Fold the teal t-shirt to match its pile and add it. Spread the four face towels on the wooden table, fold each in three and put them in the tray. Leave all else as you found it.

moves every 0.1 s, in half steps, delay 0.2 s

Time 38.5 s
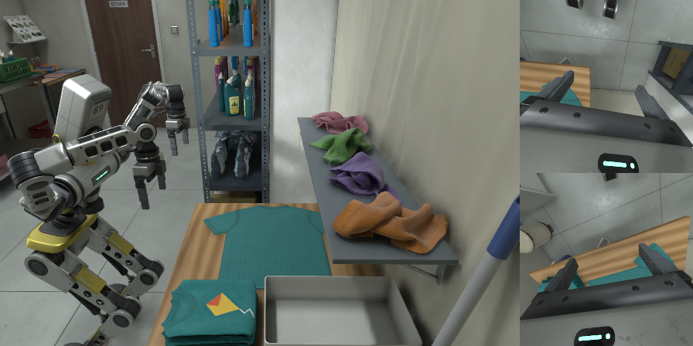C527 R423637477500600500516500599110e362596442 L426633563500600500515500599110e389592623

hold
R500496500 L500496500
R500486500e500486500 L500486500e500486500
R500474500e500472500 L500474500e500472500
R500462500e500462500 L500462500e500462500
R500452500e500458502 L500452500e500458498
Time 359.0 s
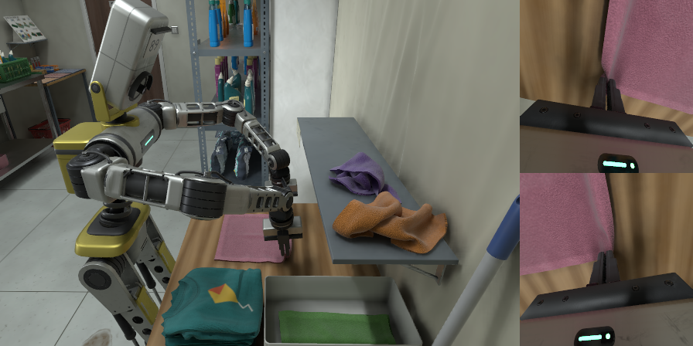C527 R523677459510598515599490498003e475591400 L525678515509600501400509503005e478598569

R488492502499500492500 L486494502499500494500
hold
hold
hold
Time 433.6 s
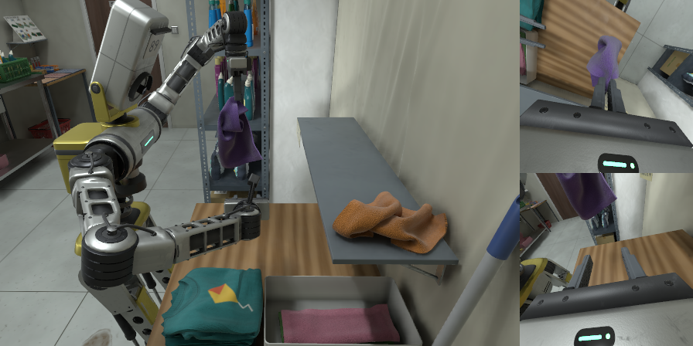C527 R496627461496527596600500504049e442597363 L487572516500600500482500598007e452543574

R525490552508492499500e551502539
R523488553508492499496e547508540
R519488555506492501500e545510542
R515490554506492501497e543510544
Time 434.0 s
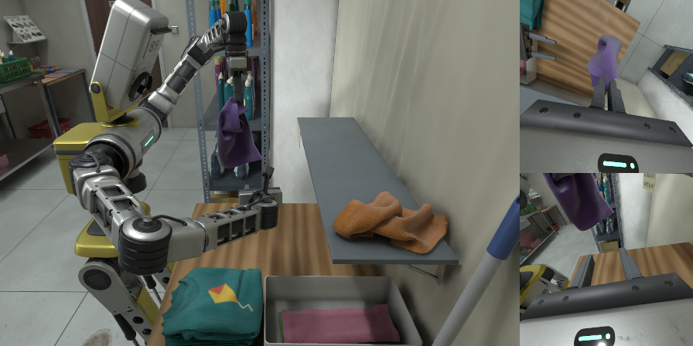C527 R501625471490522597599500510046e454598371 L487572516500600500482500598007e452543574

R511490554506492501500
R509490556506492501500
R507490557506494501500
R504490559506494501496
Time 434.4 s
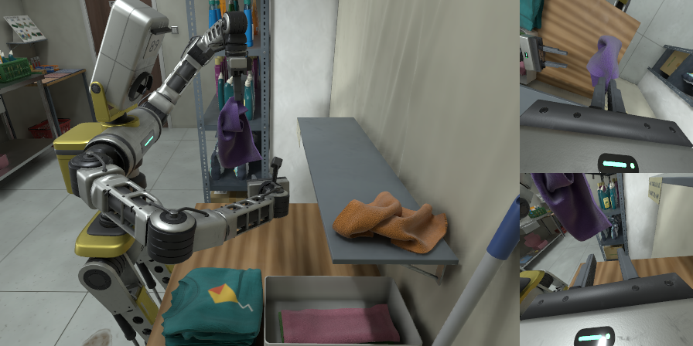C527 R505623483483517597599500517039e463601380 L487572516500600500482500598007e452542574

R501490555504494501500
R500492548504496501500
R499494538504498501500
R498496528502498500500
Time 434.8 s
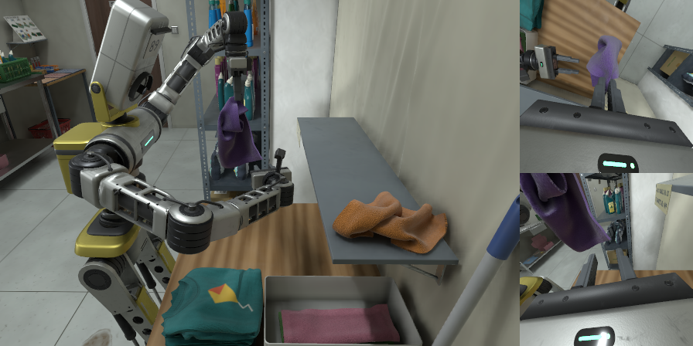C527 R506620497478513597597500523035e469603390 L487572516500600500482500598007e452542574

R498498516502498500500
hold
hold
hold
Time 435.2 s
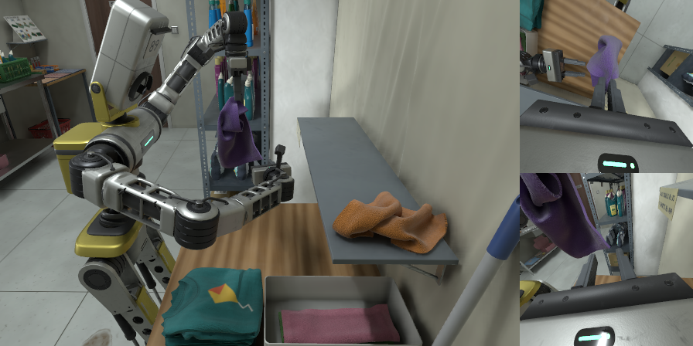C527 R506620502476511597597500524035e472604395 L487572516500600500482500598007e452542574

hold
R499498506e503492504
R498498514
R497498524
R496500532
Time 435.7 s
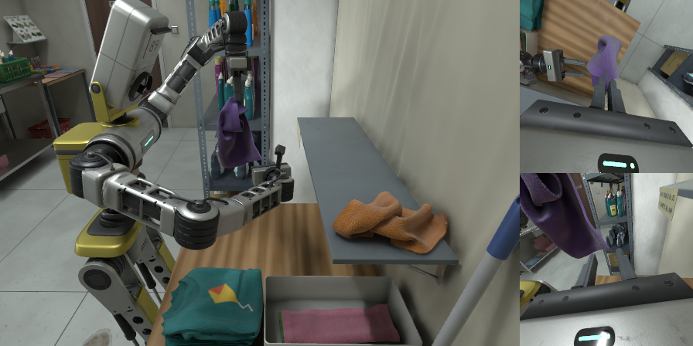C527 R505619502476511597597500524035e472604395 L487572516500600500482500598007e452542574

R496498534
R496498534
R497498526
R498498518
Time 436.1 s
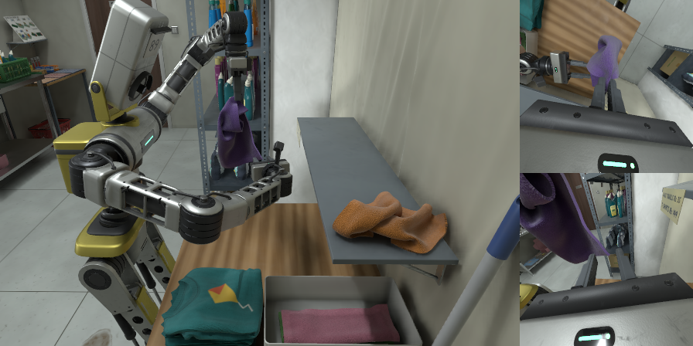C527 R505619509476511597597500524035e474603399 L487572516500600500481500598007e452542574

R499500508
hold
hold
R500500500500500500489
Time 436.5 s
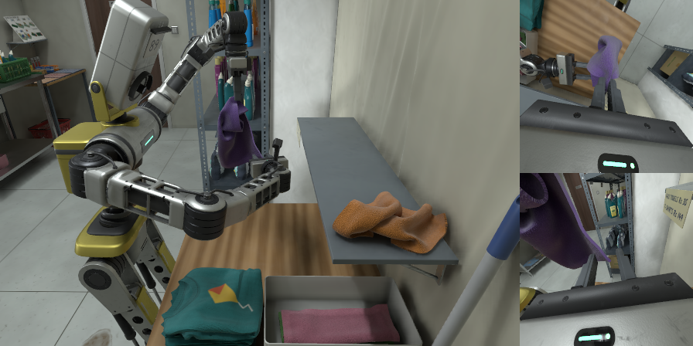C527 R504619513476511597597500524035e475604402 L487572516500600500482500598007e452542574

hold
hold
hold
R500500500500500500490
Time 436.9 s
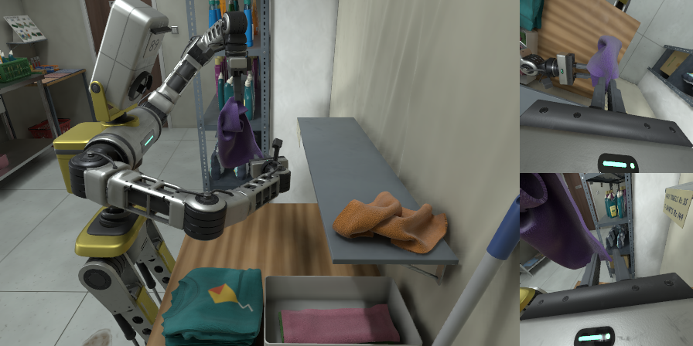C527 R504619513476511597597500524024e475604402 L487572516500600500482500598007e452542574

hold
R500500500500500500497
hold
R500500500500500500495
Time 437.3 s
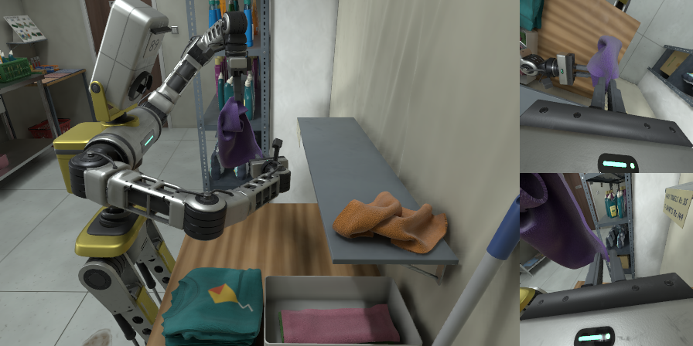C527 R504619513476511597597500524014e475604402 L487572516500600500482500598007e452542574

R500500500500500500495
hold
hold
hold
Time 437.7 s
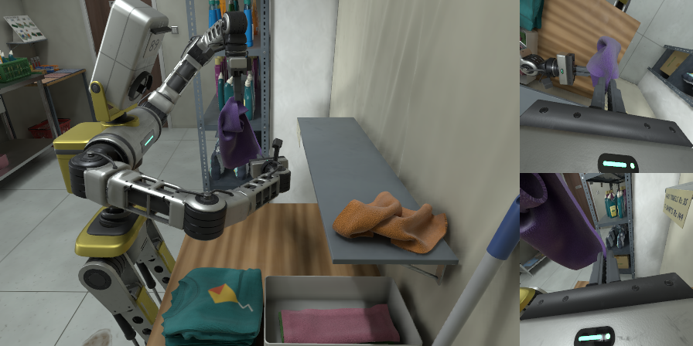C527 R504619513476511597597500524003e475604402 L487572516500600500482500598007e452542574

hold
hold
hold
hold
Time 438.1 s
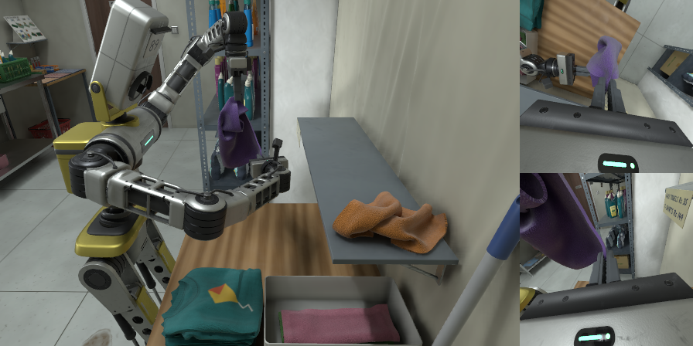C527 R504619513476511597597500524003e475604402 L487572516500600500482500598007e452542574

hold
hold
hold
hold
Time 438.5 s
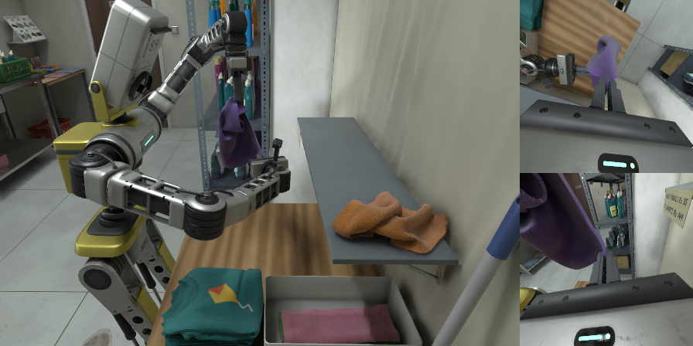C527 R504619513476511597597500524003e475604402 L487572516500600500482500598007e452542574

hold
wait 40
R499498492496500499500 L501500504500496502500
R496498483492502499500 L503500506497492504500
R495496477490502499500 L503502506497490506500
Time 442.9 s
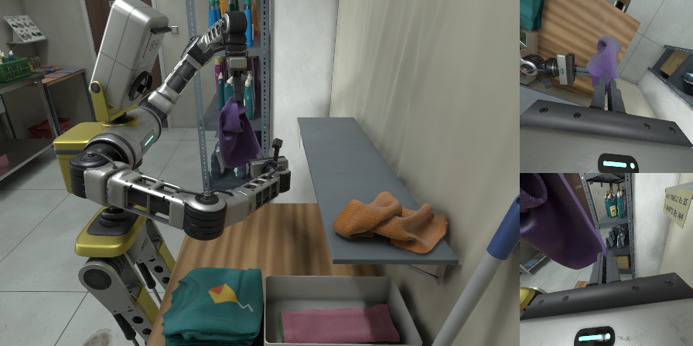C527 R504619513476511597597500524003e475604402 L487572516500600500481500598007e452542574

R495496477490502499500 L503502508497490506500
R495496475490502499500 L505504509495488505500
R495494473488502498500 L505504509495486505500
R494492471486502496500 L505506511495486507500
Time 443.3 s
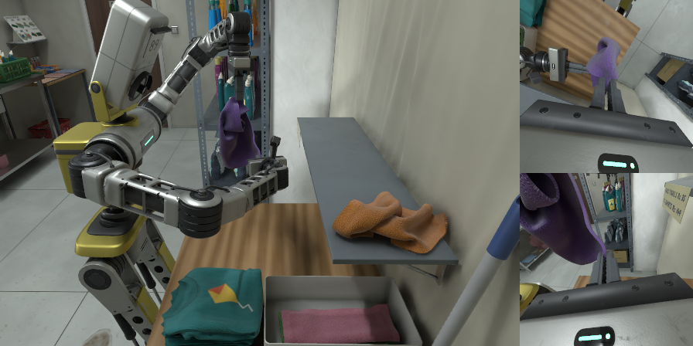C527 R503618508478518596598501522003e474599397 L487572518496600498474501597007e452543575

R492492469486504496500e487456474 L505506511495486509500e501508506
R492490469484504498500 L507508509495484509500e497506506
R492488469484504498500 L507510507495482507500
R492486469484502498500 L505512507495482509500
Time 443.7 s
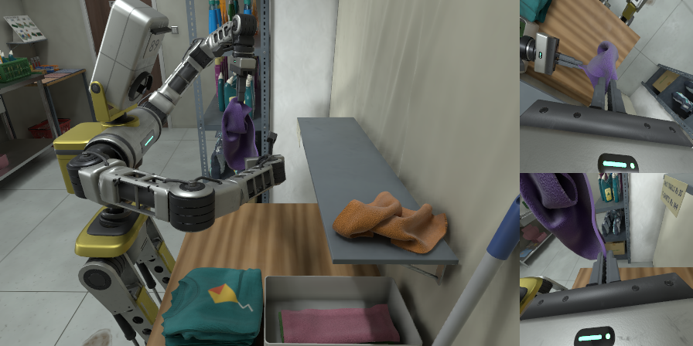C527 R502617501481528594598501520003e471592392 L489574520490599493463503593007e453545577

R494486467482502498500 L505512507495480509500
R494484469482504498500 L507514505493480509500
R492484469482504496500 L506514503493480509500
R492482469480504497500 L506514501492480511500
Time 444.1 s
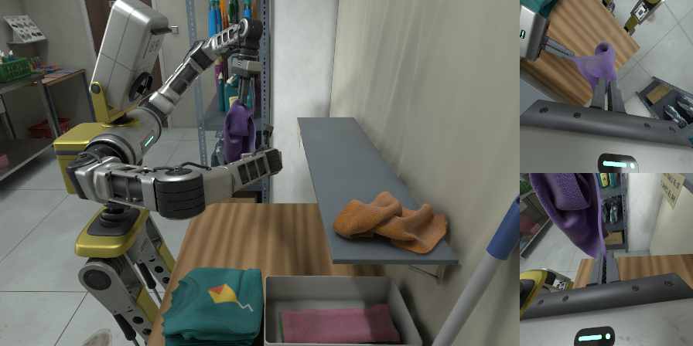C527 R500614495483538591598501518003e468582387 L490576521486598488452504588007e453547579

R492482471480504497500 L506514501492478511500
R491482473480504497500 L506516499492478511500
R491482473480504497500 L504516497494478511500
R493480473478504495500 L504518497492478511500
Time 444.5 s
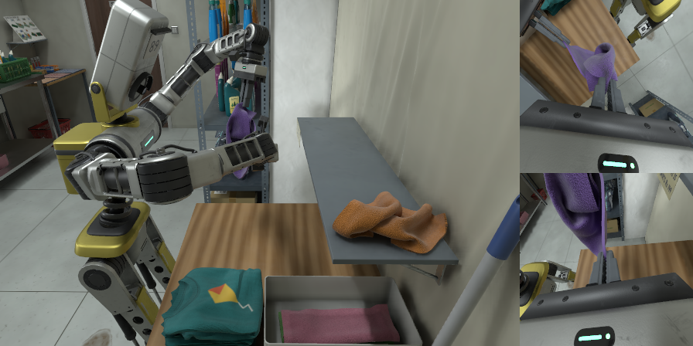C527 R498610488488553584599501514003e463572384 L491579522480596479437504577007e453550581

R493480473478504495500e473448503 L504518497492476511500e496508512
R491476475478504497500 L504520497492476511500e496508512
R491474473478506497500 L505522495492478511500e498512514
R493472473478504497500 L507526495489480511500e498518518
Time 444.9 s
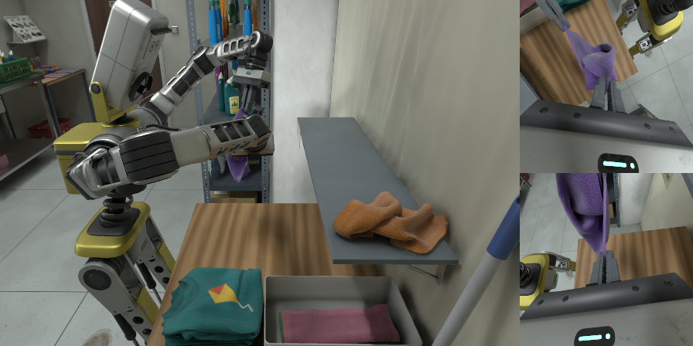C527 R497606483492564576599500511003e458562384 L492583521476593471426502567007e454552583

R493472475476504499500 L505528493485482508500
R495470479474504499500 L505528493483482506500
R494470481474502499500 L503526490483482506500
R496472483474502501500 L502524488483482506500
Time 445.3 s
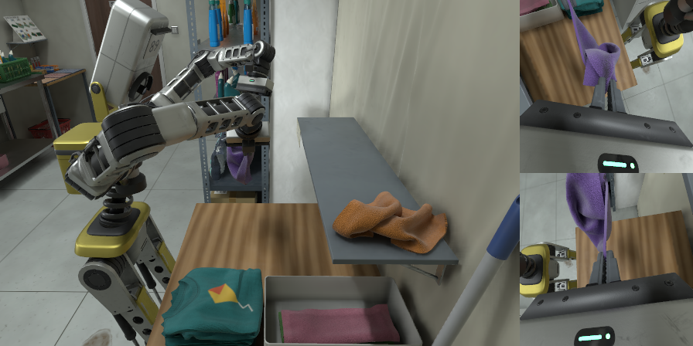C527 R495600477495576565600500507003e452552386 L493588520475588460416501555007e453556587

R496474483476504501500 L502524486483484506500
R496476485476504499500 L502522486483484506500
R498476486476502499500 L500522484483482506500
R500476488476502499500 L500522484483484504500
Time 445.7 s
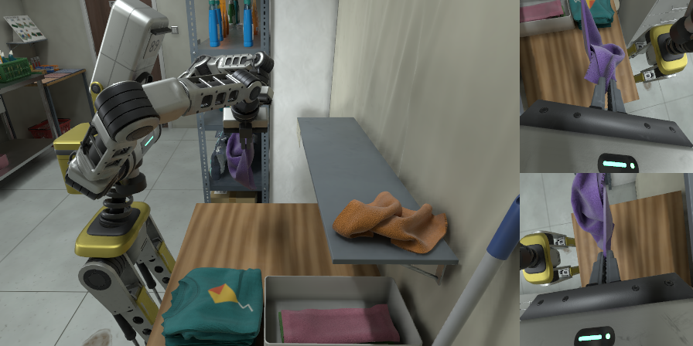C527 R494594473497587549600501505003e449544391 L494594517477581446410503543007e451561592

R497476490478502499500 L500522482485484504500
R497478492478502499500 L500520482485484506500
R499478492478504499500e489474537 L500520482485486506500
R499478494480504499500e489474537 L500520482485486504500
